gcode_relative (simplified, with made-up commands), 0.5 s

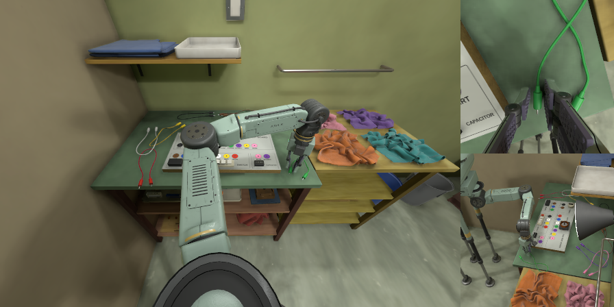R 622 -353 26, -1 0 -100, -56 -83 1, 20. Base. Camera 237 -15 511, 72 -13 -69, -18 -98 0

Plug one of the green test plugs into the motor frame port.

G91 G1 X0.2 Y0.4 Z-4.3 A0.0 B0.0 C-0.5 S20.4
